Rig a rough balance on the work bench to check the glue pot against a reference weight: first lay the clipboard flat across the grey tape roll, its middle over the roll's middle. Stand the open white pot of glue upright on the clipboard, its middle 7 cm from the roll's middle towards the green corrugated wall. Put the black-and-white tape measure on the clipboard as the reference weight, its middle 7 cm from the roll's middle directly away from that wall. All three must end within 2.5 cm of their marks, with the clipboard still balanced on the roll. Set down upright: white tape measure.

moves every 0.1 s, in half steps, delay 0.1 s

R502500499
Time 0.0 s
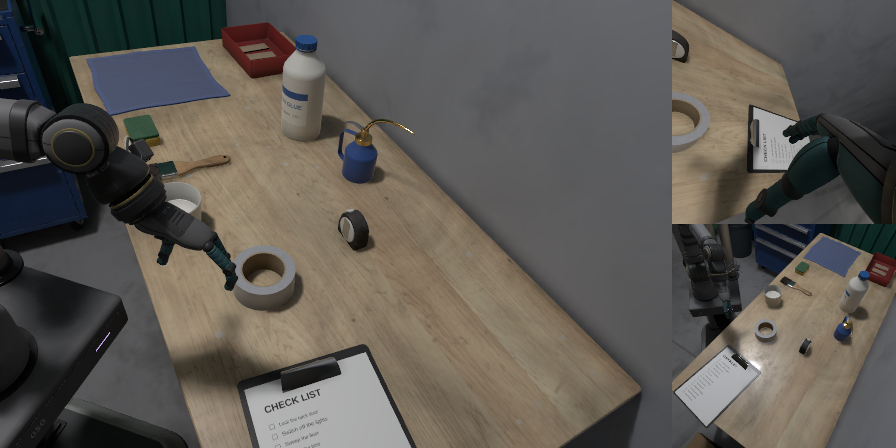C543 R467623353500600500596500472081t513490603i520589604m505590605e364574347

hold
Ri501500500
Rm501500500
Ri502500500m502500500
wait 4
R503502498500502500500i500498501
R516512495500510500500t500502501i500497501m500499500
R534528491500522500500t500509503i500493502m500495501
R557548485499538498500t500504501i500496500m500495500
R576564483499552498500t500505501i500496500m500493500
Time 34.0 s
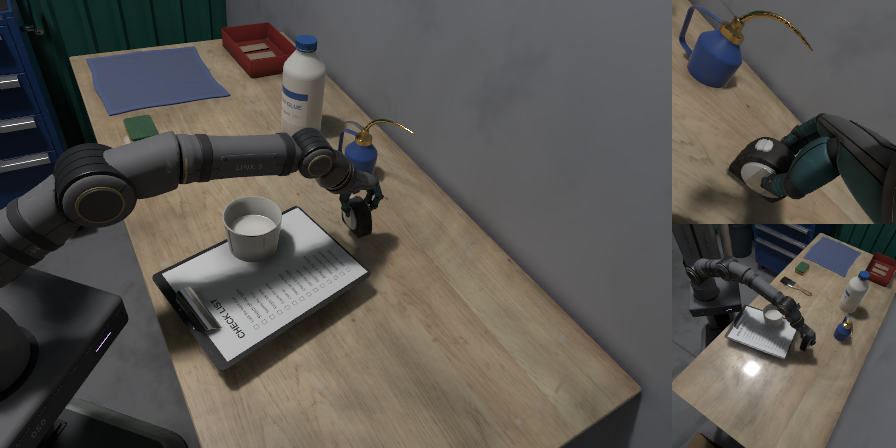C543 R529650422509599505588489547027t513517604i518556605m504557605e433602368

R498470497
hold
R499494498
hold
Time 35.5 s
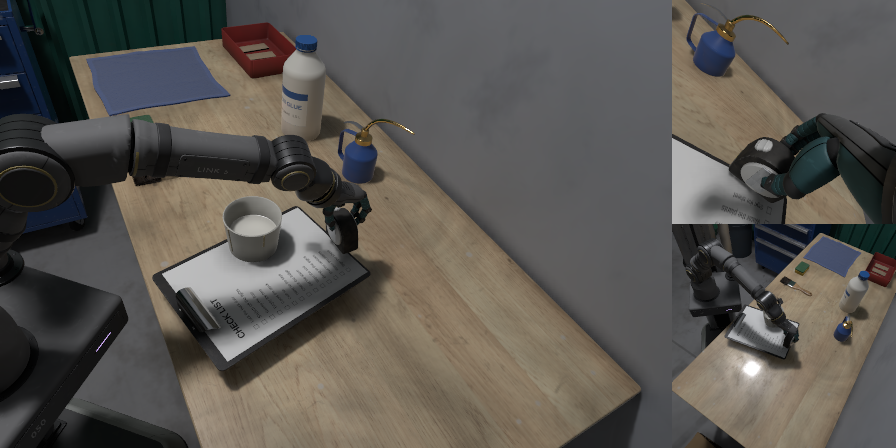C543 R518643397506600507588492546027t513517604i518556605m504557605e420582352

R421490384503500508500
R414496397
R415506419502500506500
R427518443
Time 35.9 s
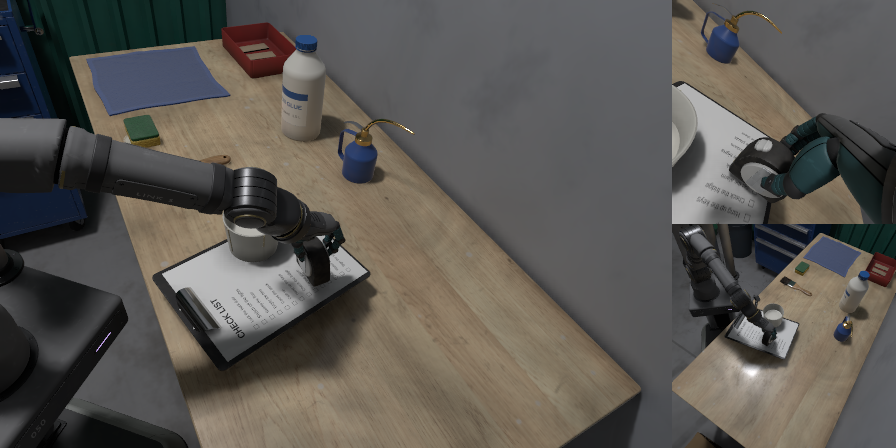C543 R504642378502600509589494546027t513517604i518556605m504557605e406574344

R452532469501500504500
R476538486
R493536495
R499526498t501520495
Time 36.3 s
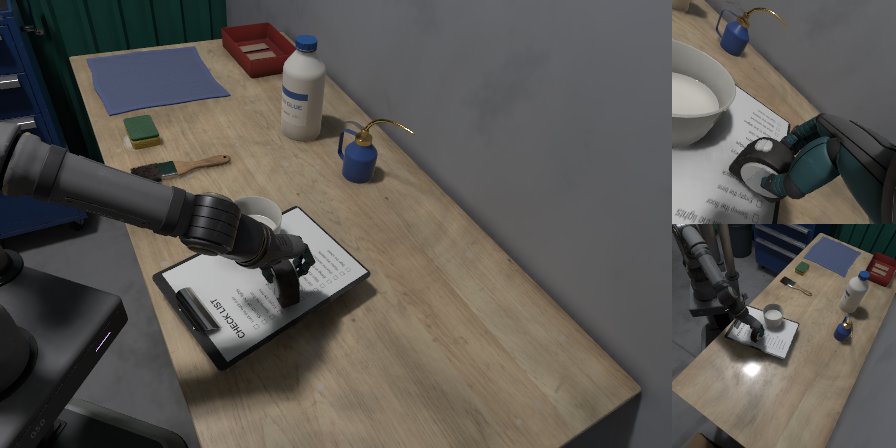C543 R496648372501600510589495546027t513517604i518556605m504557605e402573342

R500514497
R500506497498500501500
hold
hold
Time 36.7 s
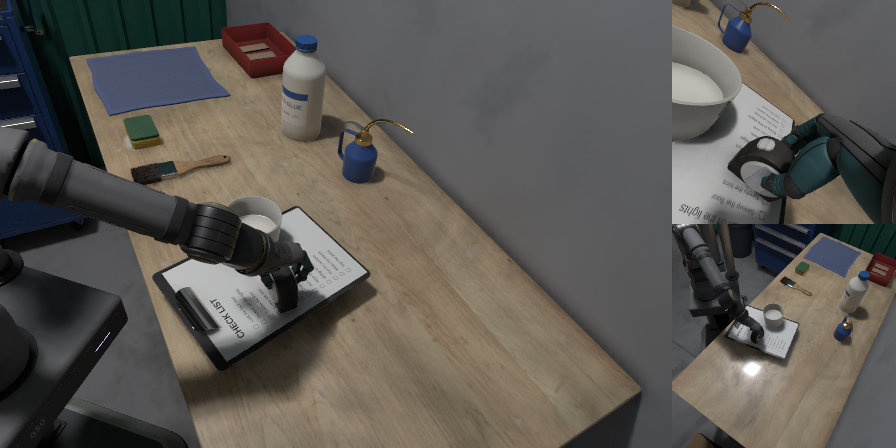C543 R496650372501600509589495546027t513518604i518557605m504557605e403573343

hold
R499506498t500515497i500490498m500495498
Rt500505499i500497499m500498499
Rt500499500i500501500m500501500
Rt500498500i500501500m500501500
R502506499t500498500i500501500m500502500
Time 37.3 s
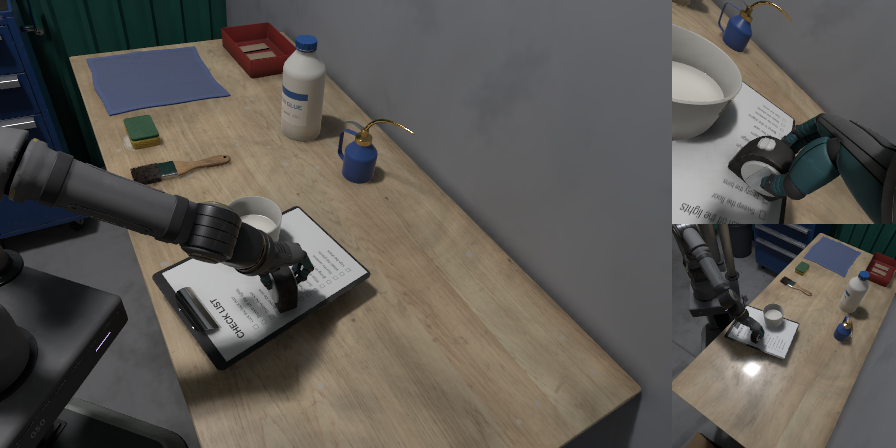C543 R496650372500600509589496546030t513516604i518558605m504559605e403573342

Rt500498500i500502500m500502500
Rt500495500i500507500m500507500
Rt500490500i500512500m500511500
Rt500493500m500510500
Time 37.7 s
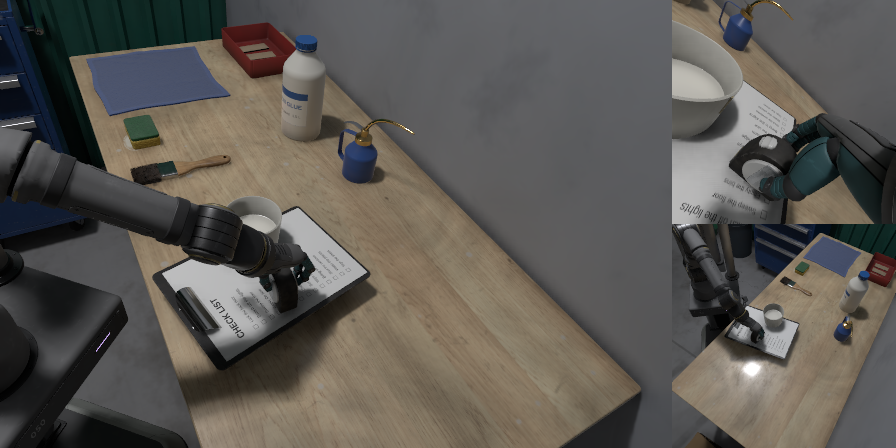C543 R496651372500600509589496546042t513511604i518565606m504565605e403573342

hold
hold
Ri500501500
R499494498
R499472498
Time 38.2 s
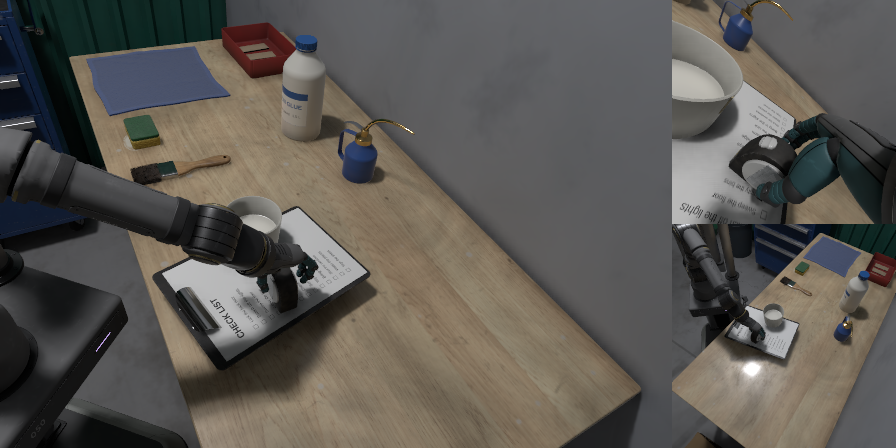C543 R496651372500600509589496546052t513507604i518571605m504571605e403573342

R498446497t500499500i500501500m500501500
R491416495
R474400490t500498500i500503500m500503500
R442396482t500496500i500505500m500505500
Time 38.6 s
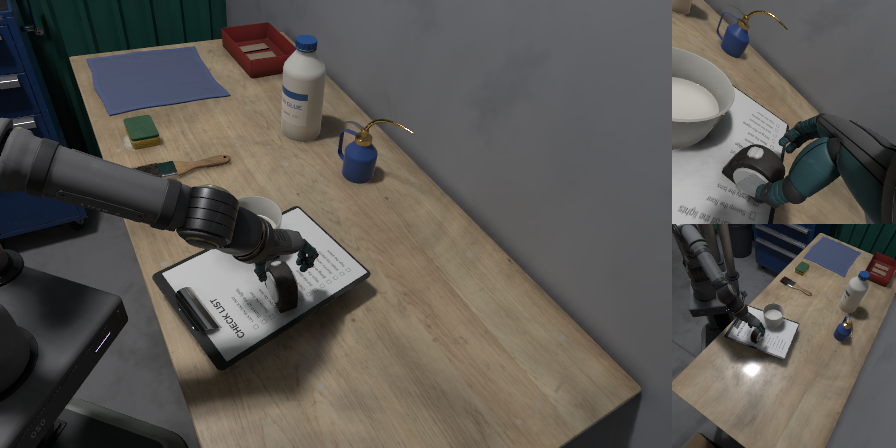C543 R494639372500600509589496546054t512506604i518572605m504572605e397572343

R416404475t500498500i500502500m500502500
R412422473t500495500i500504500m500505500
R429442477i500503500
R458468485m500503500
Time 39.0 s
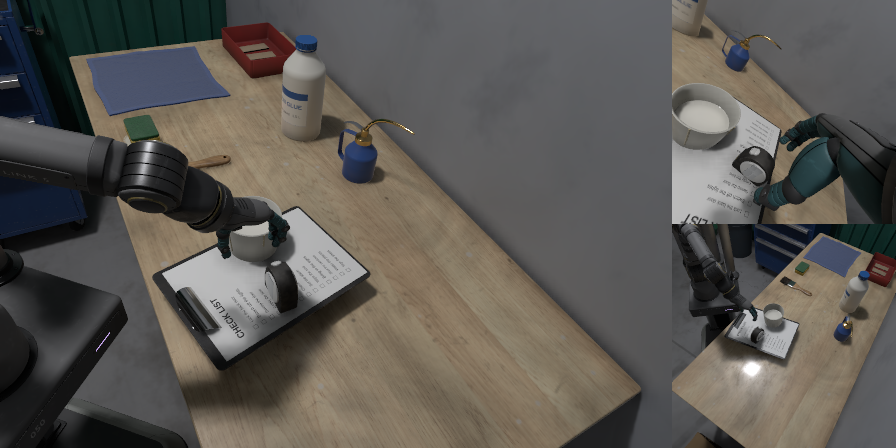C543 R480624368501600509589495546063t512501604i518577606m504578605e380570342

R481486492
hold
hold
hold
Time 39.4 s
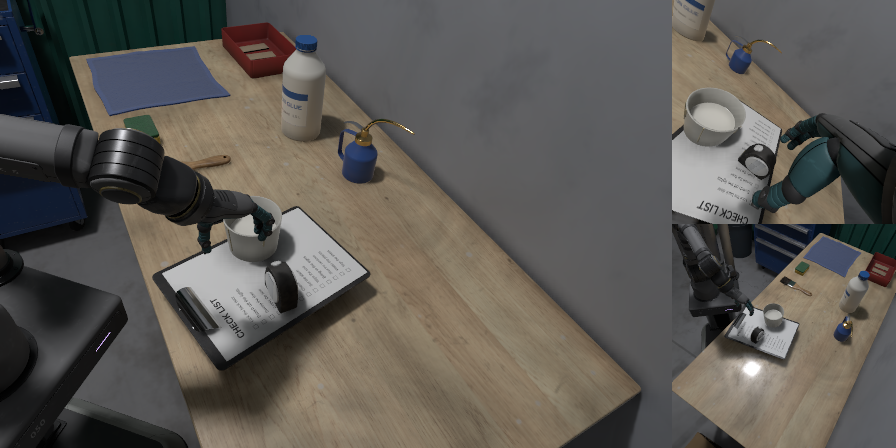C543 R477622367500600509589496546065t512500604i518578606m504579605e378571342

R502500499
hold
hold
hold
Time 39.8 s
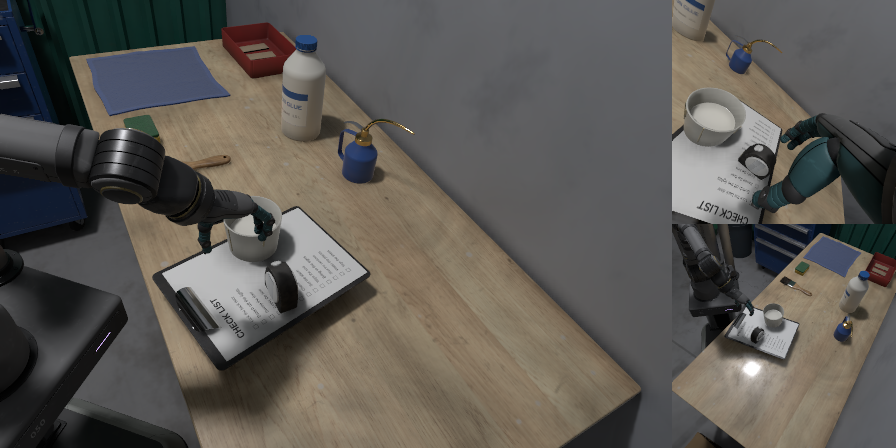C543 R478622367500600509589496546065t512500604i518578606m504579605e378571342

hold
hold
hold
hold
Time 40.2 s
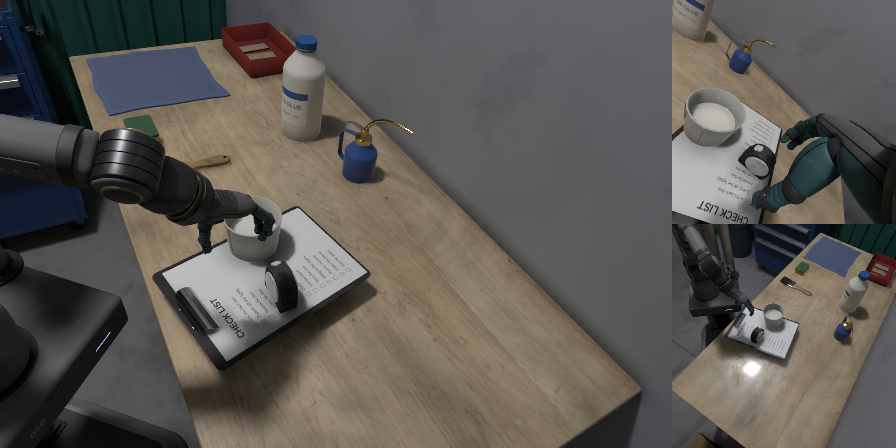C543 R478622367500600509589496546065t512500604i518578606m504579605e378571342

done
